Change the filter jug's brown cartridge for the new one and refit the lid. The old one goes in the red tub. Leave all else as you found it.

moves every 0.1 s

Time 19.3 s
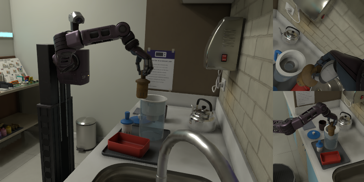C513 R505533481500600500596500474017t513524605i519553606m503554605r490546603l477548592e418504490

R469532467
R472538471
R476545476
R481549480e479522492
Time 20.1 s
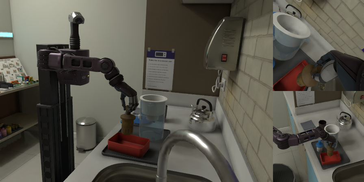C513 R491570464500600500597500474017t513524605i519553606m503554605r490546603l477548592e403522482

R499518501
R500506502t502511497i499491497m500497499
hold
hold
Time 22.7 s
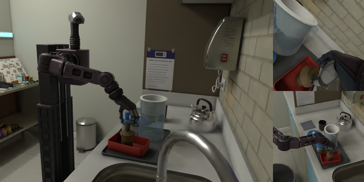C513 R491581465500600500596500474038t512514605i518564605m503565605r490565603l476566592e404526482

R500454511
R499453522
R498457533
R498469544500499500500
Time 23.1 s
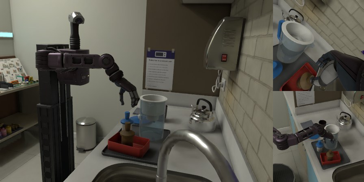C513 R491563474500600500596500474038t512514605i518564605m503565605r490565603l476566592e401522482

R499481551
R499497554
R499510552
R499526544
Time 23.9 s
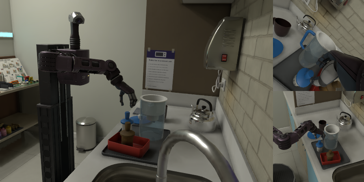C513 R489576502500600500597500475038t512514605i518564605m503565605r490565603l476566592e404524482

R500507501
R500501501
R500500501
hold
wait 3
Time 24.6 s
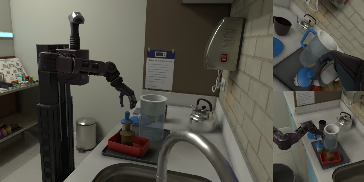C513 R489577502500600500597500475038t512514605i518564605m503565605r490565603l476566592e404524482

R500500501e499497500
hold
hold
hold
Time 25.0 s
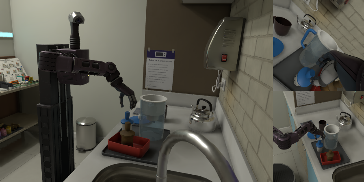C513 R489577502500600500597500475038t512514605i518564605m503565605r490565603l476566592e404524482

R500512500
R501524499t500505500i500495500m500495500r500494500l500496500
R501528499
R500523500t500505500i500495500m500495500r500494500l500496500
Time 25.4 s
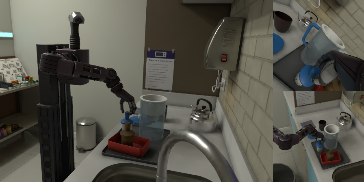C513 R490586501500600500597500475030t512518605i518560605m503561605r490560603l476563592e406526482

R499514502t500504500i500495500m500495500r500494500l500495500
Rt500504500i500495500m500495500r500494500l500495500
Rt500504500i500495500m500495500r500494500l501495500
R500499501t500505500i500495500m500495500r500494500l501494500
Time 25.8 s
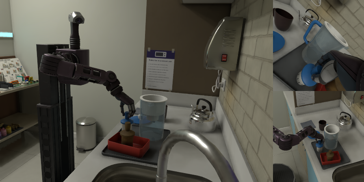C513 R489588501500600500597500475020t513522605i518555606m503555605r490553603l477557592e406527482

Rt500505500i500494500m500495500r500494500l500494500
Rt500499500i500499500m500495500r500494499l500494500
Rt500505499i500497499m501499499r500497499l500495500
R499492501t501510497i500495498m501499499
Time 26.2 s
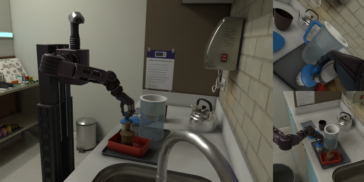C513 R489588501500600500597500475018t513522605i518553606m503553606r490547602l477550592e406527482

R500479501t501513496i500494498
R500462501t501510498i499495499m500498499
R500448502i499494498m500497498
R499441502t500508498m500495498e494482502
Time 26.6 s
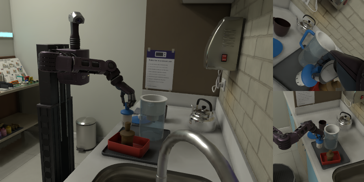C513 R489572501500600500597500475017t513524605i518552605m503555606r489547602l477549592e404524482

R500438502t500510497e497479503
R501438501t500511497m500494498e500479504
R501439501t500509497i500497499e503479505
R505439501i500497499m500492497r500498500l500499500
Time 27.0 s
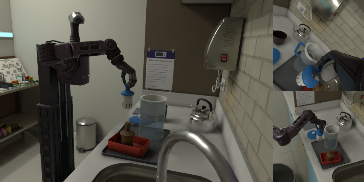C513 R490547501500600500597500475012t514527604i517548604m503555606r489548602l477549592e404515483

R513442501t498508497
R526450500t498508498m501492497e525467515
R539462499e533467519
R548478497499501500500
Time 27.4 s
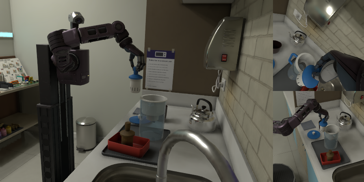C513 R501529501500600500597500475012t514526604i517547604m503554606r489547602l477548592e413503489

R554496497
R551510497
R538517498t497509497
R522516499
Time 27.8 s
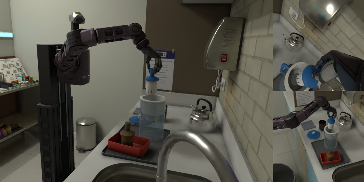C513 R520533500499600500597501474012t514526604i517547604m503554606r489547602l477548592e430501497

R508510499
R501504500
hold
R499500502
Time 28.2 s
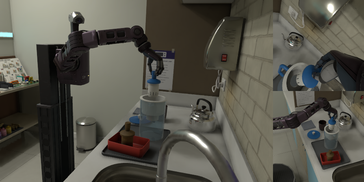C513 R521534499500600500597500474012t514526604i517547604m503554606r489547602l477548592e432502498

hold
hold
Rt497509497i500499500r501498499
hold
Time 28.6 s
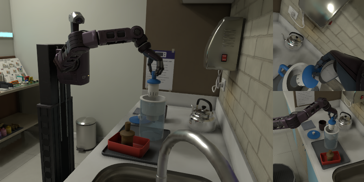C513 R521535499500600500597500474012t513526604i517547604m503554606r489547602l477548592e432503497

hold
R498498502
hold
hold
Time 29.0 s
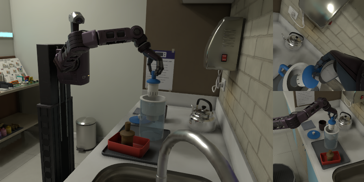C513 R520534499500600500597500474012t513526604i518547604m503554606r490547602l477548592e432502497

hold
R501514503t497511497i500498500m500492497
R503530505t497514496i500496499m500491497
R503542504t497515495
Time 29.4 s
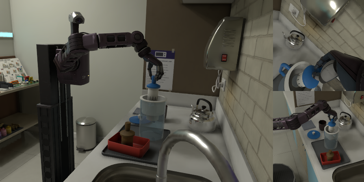C513 R521542500500600500597500474011t513527604i518546604m503554606r490547602l477548592e432505496

R501543502t497516495i500496498m501490496r500496499l500499500e499514494
R499536502
R498526502t497515495i499497499
R499519502
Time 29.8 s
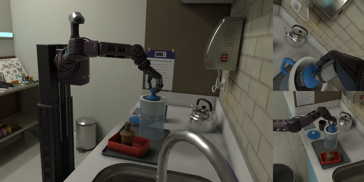C513 R521556500500600500597500474010t513527604i517546604m503554606r489546602l477547592e432510494

R499518502
R500519501
R499520501
R499520501
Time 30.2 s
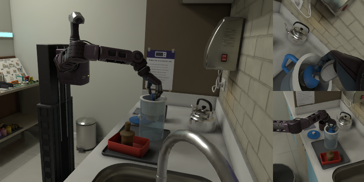C513 R521564501500600500597500474010t513527604i517546604m503554606r489546602l477547592e433513494

R499520501
R500520501
R500519501
R499513501
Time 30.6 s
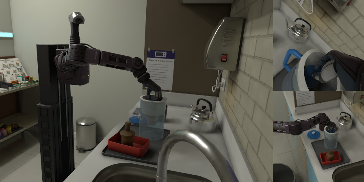C513 R521571501500600500597500474010t513527604i517546604m503554606r489546602l477547592e433516493

R499508501
hold
hold
R500500500500500500500
hold
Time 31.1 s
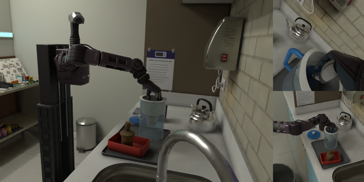C513 R521572501500600500597500474010t513527604i517546604m503553605r489546602l477547592e433517493

R500500501
Rt496515495r501496498
R500499501
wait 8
Rt497509497i500499499m500494498r500498499
Rt500501500i500499500m500499500r500499500
Rt500498500i500502500m500502500r500502500l500502500
Rt500496500i500504500m500504500r500504500l500505500
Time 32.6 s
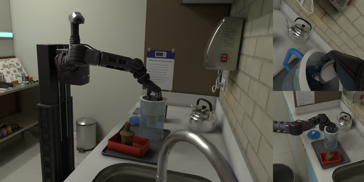C513 R522572501500600500597500474013t514525605i517546604m503554606r489546602l477547592e433517493

Rt499491500i500512501m500509500r500513500l500513500
Rt499489500i500517501m500509500r499519500l500515500
Rt499493500i500512501m500505500r501513500l500512500
Rl500507500
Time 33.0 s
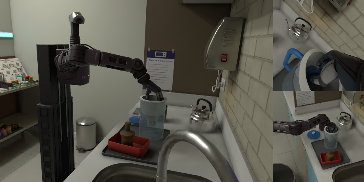C513 R522572501500600500597500474035t513515605i517562605m503563606r489563602l477562592e433517493

Rt500501500r501501500
Rt500501500
R499495501
R499487501
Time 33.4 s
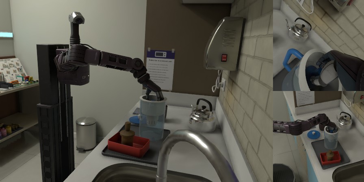C513 R522571501500600500597500474035t513516605i517562605m503563606r490564602l477565592e433516493

R499477501
R499469501
R497470508t500497500i500504501m500503500r500503500l500503500
R494478523
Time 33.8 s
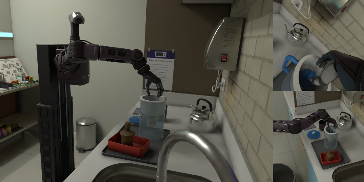C513 R521560502500600500597500474038t513515605i517565606m503565606r490565602l476567592e432513494

R492487538i500503500
R490493550
R489498556e506486509
R488503557
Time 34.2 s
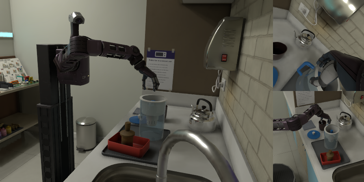C513 R517558521501600500597499474041t513513605i517566605m503566606r490567602l476568592e433508496

R488508557
R488514556
R489521552
R489530549
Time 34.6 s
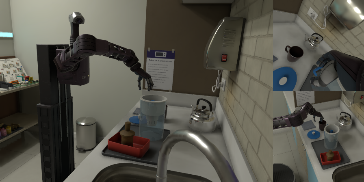C513 R512564543501600499597499474041t513513605i517566605m503566606r490567602l476568592e440505502

R491539541
R494547530
R496552519e521525509
R497555510e517529506
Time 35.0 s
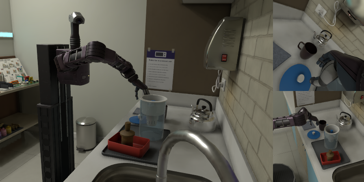C513 R509584554500600500597500474041t513513605i517566605m503566606r490567602l476568592e449513507

R499549504e513529504
R499539501
R499526501
R499514501500500500500
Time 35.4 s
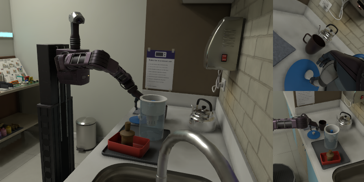C513 R509598554500600500597500474041t513513605i517566605m503566606r490567602l476568592e453523508

R500505501
hold
hold
hold
R498512501
